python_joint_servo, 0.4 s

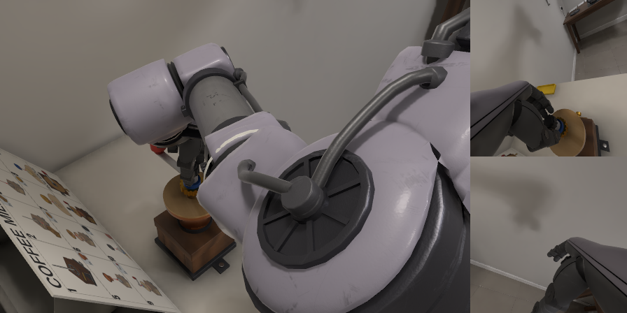R joints -43 117 121 20 -28 99, 487 -386 1170, 0 0 -100, 100 0 0, 96, tips 15 -12 123, 26 105 124, 5 106 125, -16 106 122, -40 102 103. L joints -27 56 111 68 -43 -32, 346 426 969, -2 1 -100, -77 63 2, 31, tips 15 -24 124, 23 -70 125, 5 -70 126, -11 -40 64, -27 -38 58. Torso joints 725. Base. Camera -80 621 1455, 60 -38 -70, -52 -85 2
right.servo_j([-0.742, 2.038, 2.113, 0.355, -0.483, 1.728])
right.gripper.move(0.096)
right.move_thumb(0.015, -0.012, 0.123)
right.move_index(0.026, 0.105, 0.124)
right.move_middle(0.005, 0.106, 0.125)
right.move_ring(-0.016, 0.106, 0.122)
right.move_little(-0.040, 0.102, 0.103)
left.servo_j([-0.478, 0.982, 1.929, 1.195, -0.750, -0.555])
left.gripper.move(0.031)
left.move_thumb(0.015, -0.024, 0.124)
left.move_index(0.023, -0.070, 0.125)
left.move_middle(0.005, -0.070, 0.126)
left.move_ring(-0.011, -0.040, 0.064)
left.move_little(-0.027, -0.038, 0.058)
torso.move(0.725)
base.move(0.000, 0.000, 0.000)

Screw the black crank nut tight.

right.servo_j([-0.743, 2.041, 2.112, 0.353, -0.484, 1.732])
left.servo_j([-0.531, 0.691, 2.020, 0.296, -0.812, 0.490])
left.move_thumb(0.015, -0.023, 0.124)
left.move_middle(0.005, -0.069, 0.126)
left.move_ring(-0.011, -0.040, 0.066)
left.move_little(-0.027, -0.038, 0.059)
